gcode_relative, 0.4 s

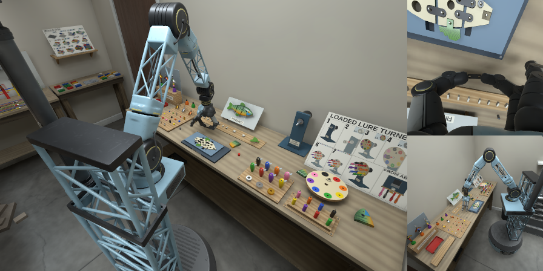R 655 -21 52, 2 -1 -100, 18 98 -1, 24, tips 0 -26 158, 30 111 168, 0 21 160, -30 117 164. Base. Camera -332 -458 773, 73 35 -59, 40 -92 -4

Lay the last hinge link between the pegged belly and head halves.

G91 G1 X-29.6 Y-9.0 Z7.7 A-1.0 B-1.1 C-39.3 S9.3
